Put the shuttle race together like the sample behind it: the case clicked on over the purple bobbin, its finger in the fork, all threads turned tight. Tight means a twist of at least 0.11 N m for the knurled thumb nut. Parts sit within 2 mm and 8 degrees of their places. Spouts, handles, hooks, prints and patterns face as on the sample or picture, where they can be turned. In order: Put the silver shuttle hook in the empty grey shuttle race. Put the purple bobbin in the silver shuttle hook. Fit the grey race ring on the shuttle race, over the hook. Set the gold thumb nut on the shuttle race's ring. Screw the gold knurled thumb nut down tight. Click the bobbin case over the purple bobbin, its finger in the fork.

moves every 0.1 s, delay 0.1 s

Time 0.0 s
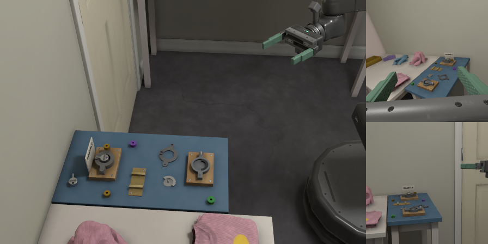C546 R572685498418507443445515582110e700631522

hold
B501499501
B504496505
B509491510
B514486515
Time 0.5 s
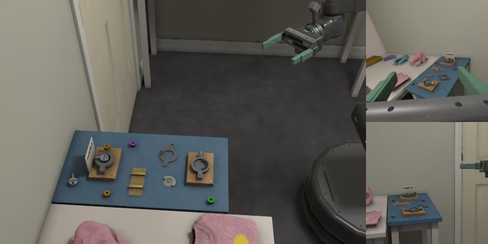C546 R571684497418507443444515581110e699631523

R499500501 B518481520
B522477524
B526473529
B530470533
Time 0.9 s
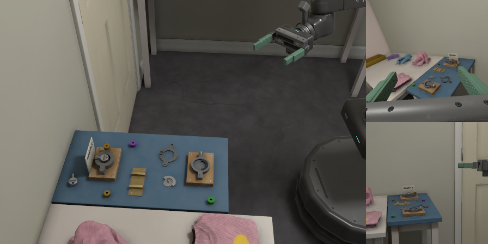C546 R564684496422507438439515578110e692631529

B534467537
B538463540
B541460544
B544458547
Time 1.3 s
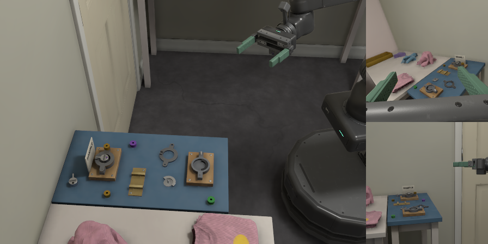C546 R552684493430507429430515570110e676631539

B546456550
B548453552
B550451554
B552451556
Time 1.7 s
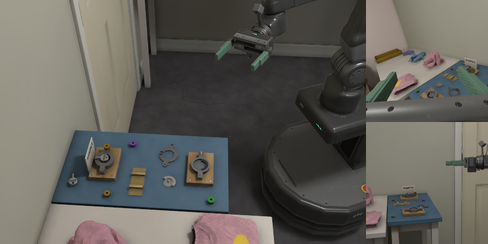C546 R537684487442507419421515559110e653631551

B553450557
B553449557
B553449557
B553450557
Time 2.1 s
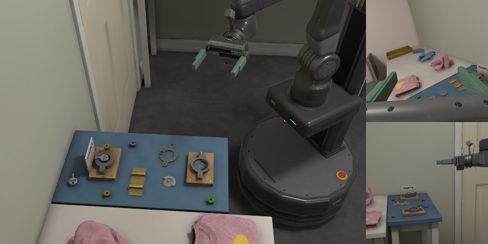C546 R522684476456507410412515544110e625631560

B553450556
B552451555
B550452553
B547454551
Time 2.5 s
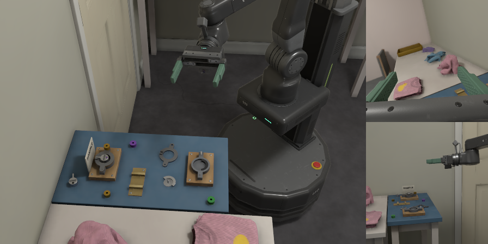C546 R508684464472507404405515529110e596631564

B545456549
B543459547
B540461544
B537464540
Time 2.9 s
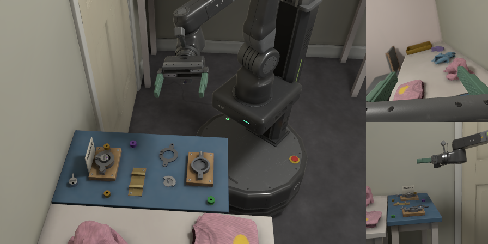C546 R499685451486507401402515515110e571631563

B533467536
B529471531
B525475527
B521479523
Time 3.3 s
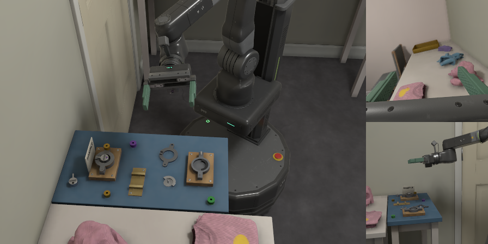C546 R492685442497507400401515505110e552631560

B516483519
B512488514
B507492508
B503496503
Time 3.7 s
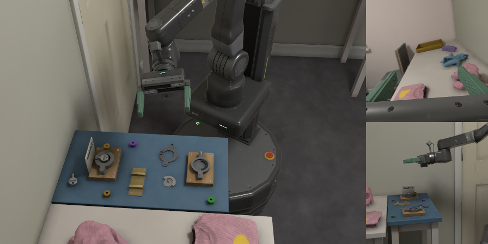C546 R490685437502507400401515499110e542631557

hold
hold
hold
hold
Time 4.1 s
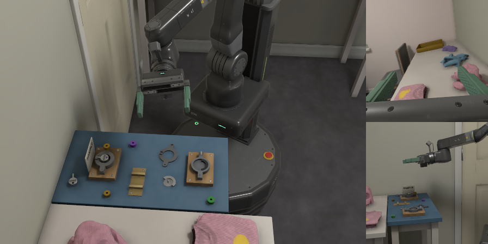C546 R490684437502507400401515499110e541631557

R500510499502506497460
R500520498504513494460
R501525498506515492460
R500526498507515492460
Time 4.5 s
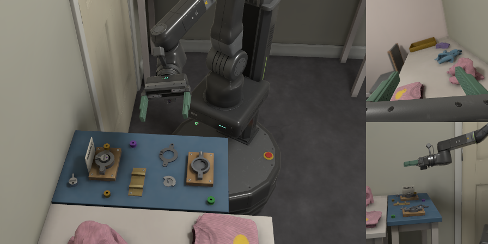C546 R490690436490511401403521512090e542631558

R500526498507515493468
R500526498508515493500
R500526498509515493500
R500526498509514494500
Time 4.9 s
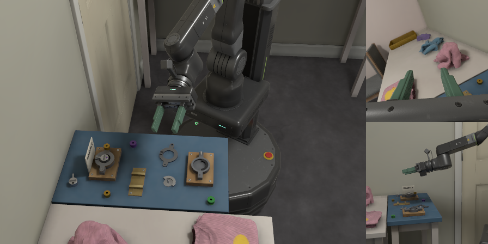C546 R490701435471524407411528535048e542631558

R501526498509514494500
R500526498509514494500
R500526498510514495500
R500525498511513495500
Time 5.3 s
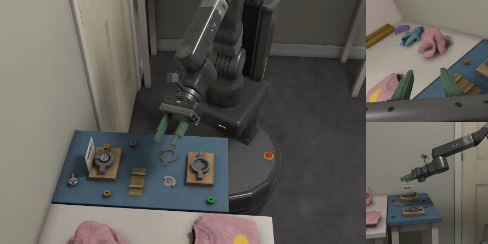C546 R490713434455539420423529557048e540632553

R501525498511513494500
R500524498511513494500
R500523498512513495500
R500522498511513495500
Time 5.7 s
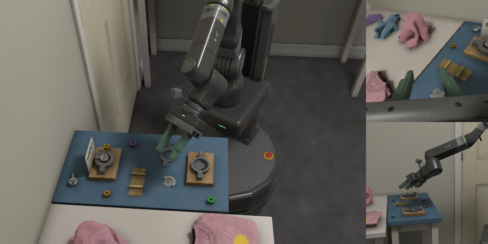C546 R490723433445555438439524575048e538633544

R500522499511513495500
R500522499511513496500
R500522499512513496500
R500521498512513495500
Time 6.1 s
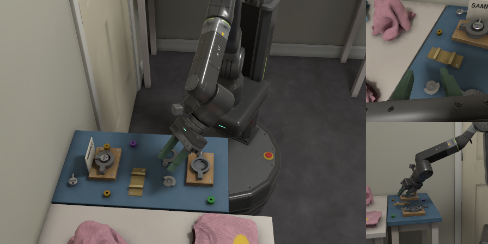C546 R490733432439568460456513589048e536636532

R500520499511513495500
R500519499510512496500
R501512500506507497500
hold
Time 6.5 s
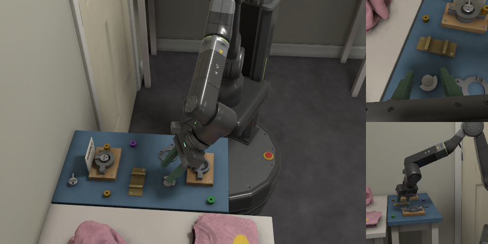C546 R490742431438577483474501596048e533640518

R500498502500500500500
hold
R500501500500500500470
R500508500
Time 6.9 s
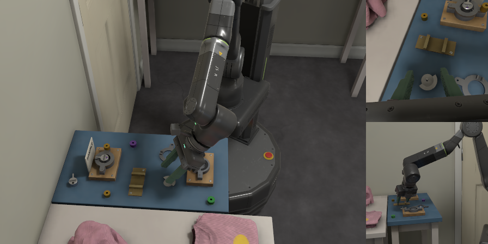C546 R490742431439577484474500597048e533641517

R499515500
R500517500
R500513500
R500507501
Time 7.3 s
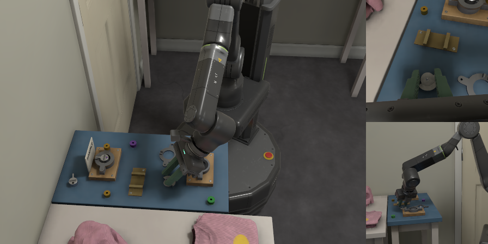C546 R490748431439577484474500597018e532643514

hold
hold
R500499501500500500482
hold
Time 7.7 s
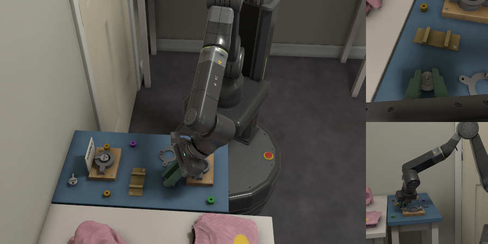C546 R490749431439577484474500597007e532643512

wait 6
R500498501
hold
hold
hold
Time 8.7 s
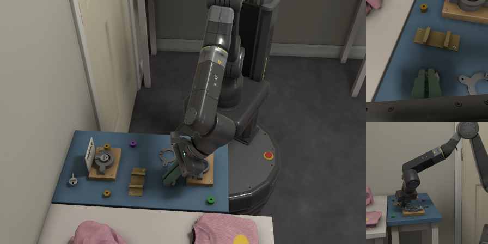C546 R490749431439577484474500597004e532643513

R501491501499496502500
R501484501497492504500
R501484502496488506500
R501488502495485507500
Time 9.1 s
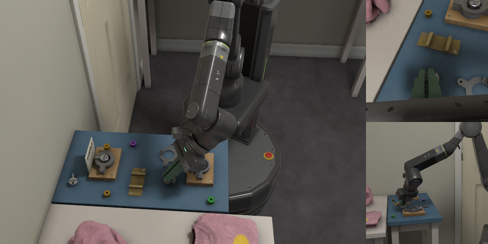C546 R490745431437574477466501594004e533642516

R502490501495484507500
R504491502495484506500
R505492502495483506500
R505492503496483506500
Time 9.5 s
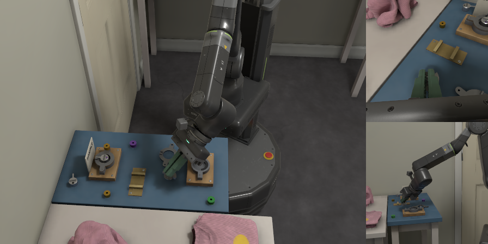C546 R491741431438566457445503583004e535638524

R506492503496483505500
R507493503497483505500
R508494504497482505500
R508495504497482504500
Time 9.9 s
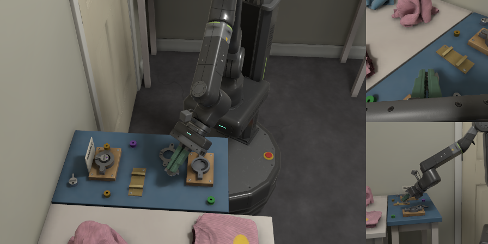C546 R494738432447558438425502566004e536636532

R508495504498482503500
R509496504499482503500
R509497504499482503500
R510498504499482503500
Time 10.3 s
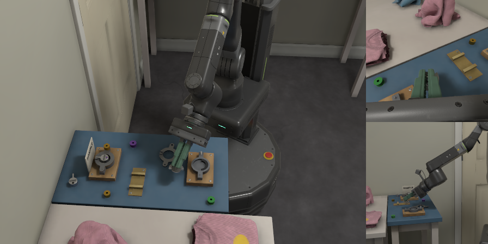C546 R498737434463554424410499543004e536634538

R510498504499482503500
R510498505500482502500
R510499505502482502500
R509500504502482502500
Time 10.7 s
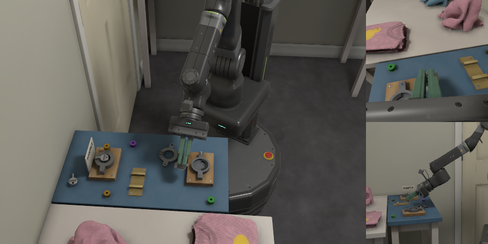C546 R502736436483552417402496517004e536633541

R509500504502482502500
R509500504502482502500
R509499504503482502500
R510500504504482502500
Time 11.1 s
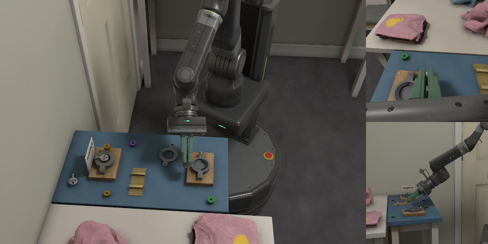C546 R506736437504555417401492490004e535633542

R509500504504483502500
R509500503504483502500
R509500504505482502500
R509500504505482502500
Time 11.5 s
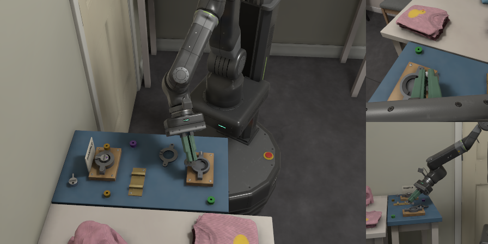C546 R510736439523561424407491464004e533634540

R508501504505483502500
R508501504506483502500
R508501503507483502500
R508502503507483502500
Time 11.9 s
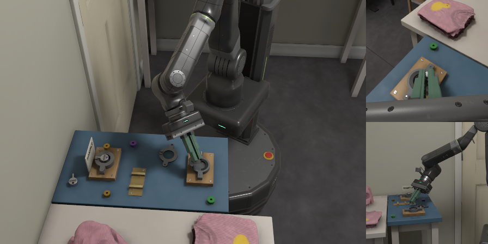C546 R513737441540568438420492441004e531635536

R507502504507483502500
R507503504507484502500
R507505503507486502500
R506507503506488502500
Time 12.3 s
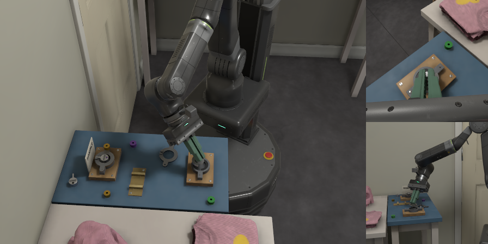C546 R516738442550575457437497422004e529637530

R503505502503493501500
R501502501
R500499501500500500500
hold
R501499500
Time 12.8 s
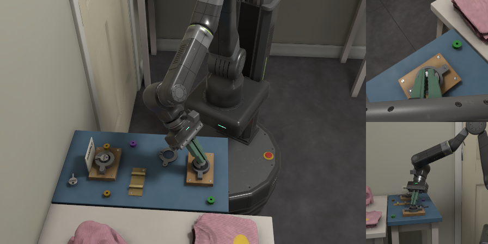C546 R518740442553577465444500417004e528638526

R501501499
R500502499
R500503500
R500503500
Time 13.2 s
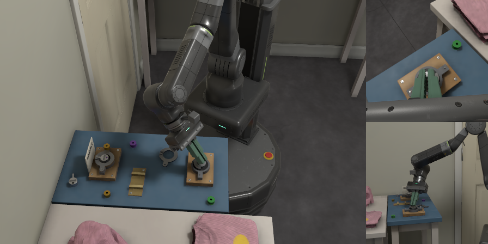C546 R518741442553577465444500417004e528638525

R500503501
R500503501
R500503501
R500503500
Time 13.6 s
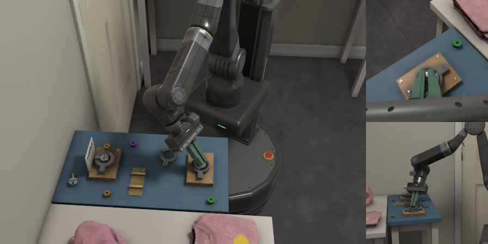C546 R518742442553577465444500417004e527639524

R500502501
hold
R501499501
hold
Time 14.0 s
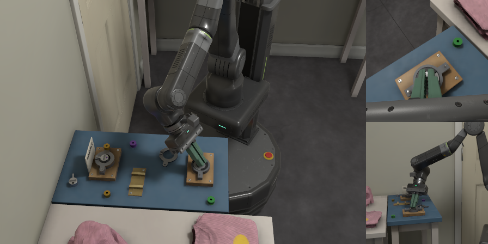C546 R518743442553577465444500417004e527639524

hold
hold
R500499501500500500514
hold
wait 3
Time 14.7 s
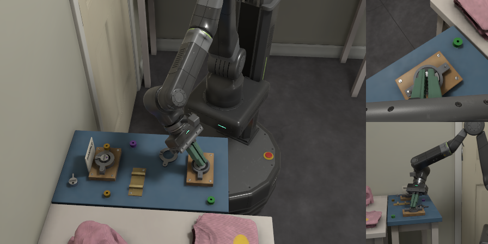C546 R518743442553577465444500417010e527639524

hold
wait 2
R494488503500504500500
R486478507500509500517
R475480513500513501500
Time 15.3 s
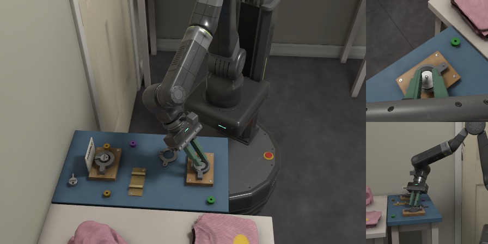C546 R516740442551577463441500420018e528639525

R468489516500516501500
R464495517500517500500
R463498517501517500500
R463500517501517501500
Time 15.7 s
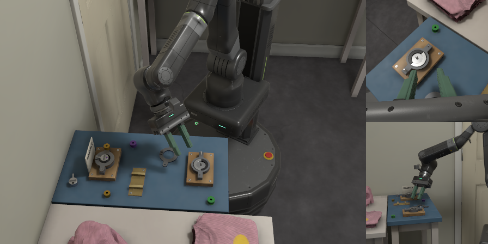C546 R502736449541578452423500436035e528636534

R464500518500518501500
R463499518500518501500
R463499518501517500500
R463500517501517500500
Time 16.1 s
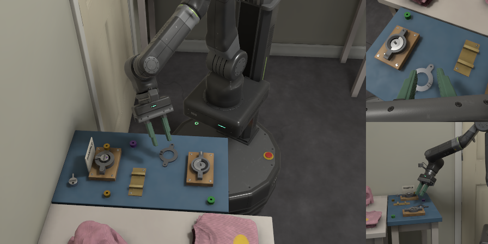C546 R485736456526578443409500458035e527635540

R464501517501518501500
R464503517501518501500
R466507516500517501500
R473513513500515500500
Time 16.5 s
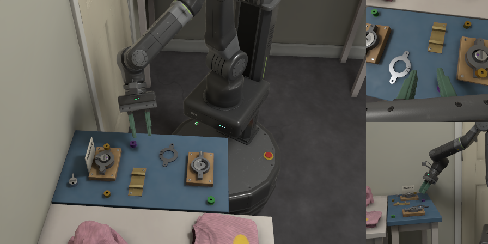C546 R469737464511579439401500483035e525635542

R483516509501512500500
R492511504501507501500
hold
hold
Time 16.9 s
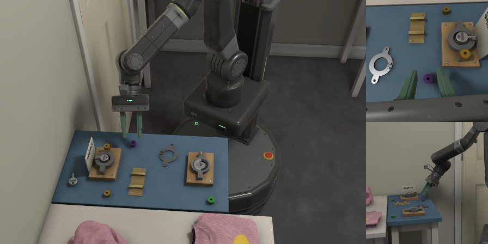C546 R463742467502579439400500497035e523635541

R501499500500500500500
R501501500
R501508500
R501516499
R501517499
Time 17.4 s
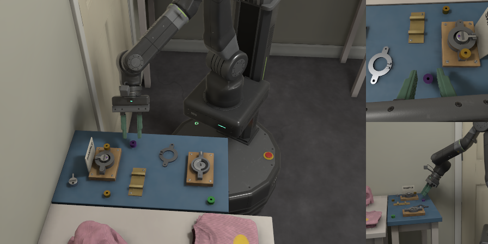C546 R463743467501579439400500497035e522635541

R500513500
R501507501
R501502500
hold
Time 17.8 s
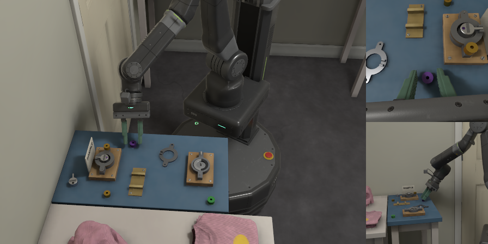C546 R463749466502579439400500497035e519637538

R500499500500500500481
hold
hold
hold
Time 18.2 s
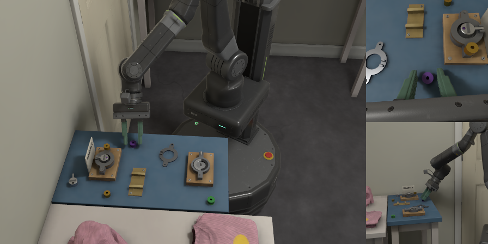C546 R463749466502579439400500497030e519637538

hold
hold
R501500501500500500495
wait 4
R502484499500499500500
R506469497500498500500
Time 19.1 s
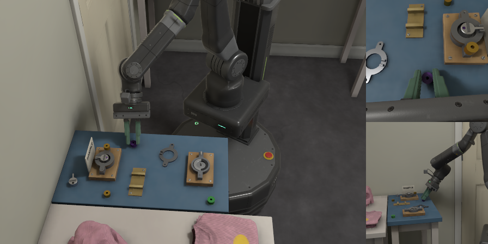C546 R463749466502579439400500497020e519637538

R519465492500496500500
R533471485500494500500
R542482480499494500500
R547492479499494500500
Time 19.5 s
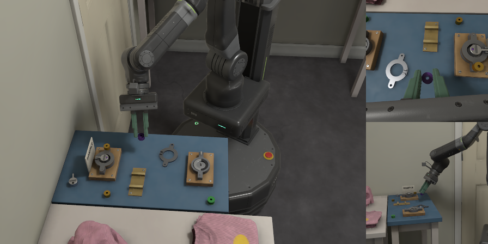C546 R473735462506579439400500491020e528634544

R548498478500494500500
R548499478500494500500
R547499478500494500500
R547500479500494500500
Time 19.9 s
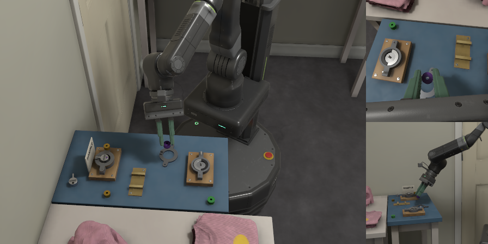C546 R493735452510579440402500482020e535633546

R546502479499494499500
R543503480499494499500
R533507485500496500500
R522510490500497500500
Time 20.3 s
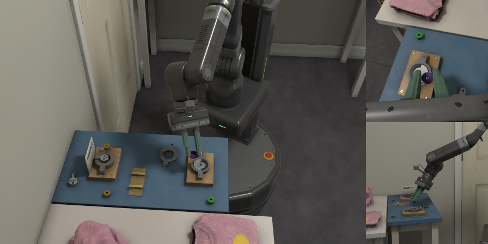C546 R512736443516579441403500474020e538633544

R511507495
hold
hold
hold
R500500501
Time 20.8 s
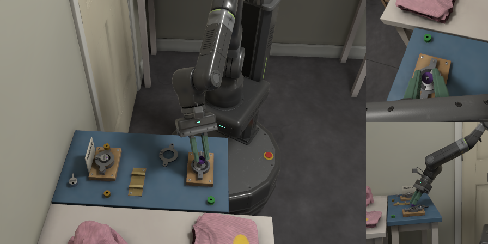C546 R517738441517579441404500472020e539633541

R500501501
R500502500
R500504500
R500504501
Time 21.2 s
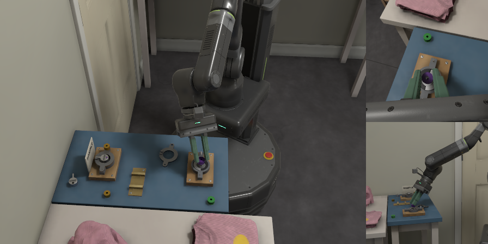C546 R517739441517579441404500472020e538633541

R500504501
R500504501
R500504500
R500504500
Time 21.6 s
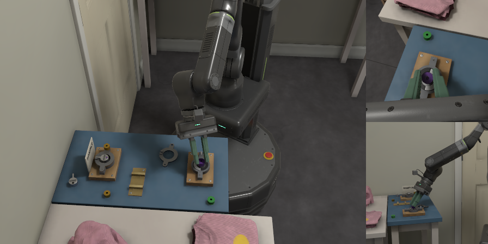C546 R517741441517579441404500472020e538634540

R500504501
R500504501
hold
hold
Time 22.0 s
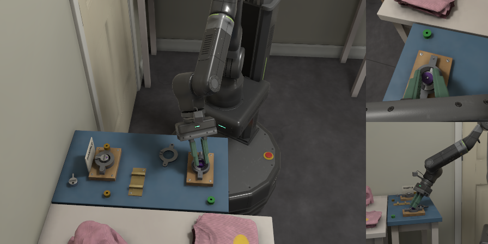C546 R517743441517579441404500472020e538634538

hold
R500500500500500500511
hold
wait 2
R500499501
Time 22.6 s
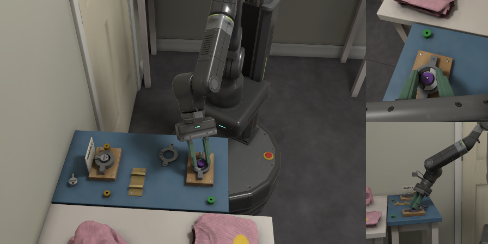C546 R517743441517579441404500472031e538634538

hold
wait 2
R493487505
R484477510500499500540
R471480519500498500500
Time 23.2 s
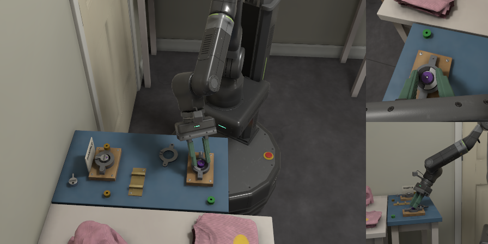C546 R516741442517579441404500472031e538634540

R461491524500498500500
R457500526500498500500
R460508524501497500500
R472516517
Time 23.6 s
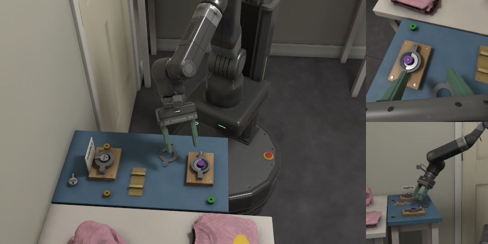C546 R500736451519579442405500470071e535633544

R485520509501499501500
R495514504
hold
R501500501500500500500
